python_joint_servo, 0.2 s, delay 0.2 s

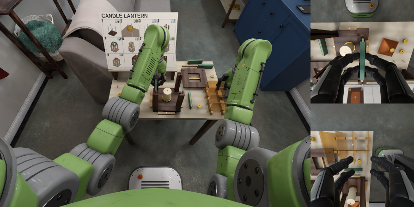R joints 20 -9 83 40 115 154 -86, 494 -347 985, 0 0 -100, -100 -1 0, 40, tips 19 -28 147, 18 28 147, -18 28 147, -18 -28 147. L joints -23 20 57 36 118 150 49, 564 -8 991, -1 0 -100, 5 100 0, 7, tips 18 12 146, 18 -11 146, -18 -11 146, -18 12 146. Torso joints 730. Base. Camera 100 -2 1560, 50 0 -87, 0 -100 0
right.servo_j([0.346, -0.149, 1.457, 0.701, 2.000, 2.690, -1.498])
right.gripper.move(0.040)
right.move_thumb(0.019, -0.028, 0.147)
right.move_index(0.018, 0.028, 0.147)
right.move_middle(-0.018, 0.028, 0.147)
right.move_ring(-0.018, -0.028, 0.147)
left.servo_j([-0.401, 0.356, 0.990, 0.630, 2.062, 2.617, 0.848])
left.gripper.move(0.007)
left.move_thumb(0.018, 0.012, 0.146)
left.move_index(0.018, -0.011, 0.146)
left.move_middle(-0.018, -0.011, 0.146)
left.move_ring(-0.018, 0.012, 0.146)
torso.move(0.730)
base.move(0.000, 0.000, 0.000)

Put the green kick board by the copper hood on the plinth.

right.servo_j([0.345, -0.150, 1.459, 0.702, 1.999, 2.691, -1.499])
left.servo_j([-0.364, 0.316, 0.793, 0.817, 2.276, 2.447, 0.975])
left.gripper.move(0.000)
left.move_thumb(0.018, 0.001, 0.142)
left.move_index(0.018, 0.004, 0.140)
left.move_middle(-0.018, 0.003, 0.140)
left.move_ring(-0.018, -0.002, 0.140)
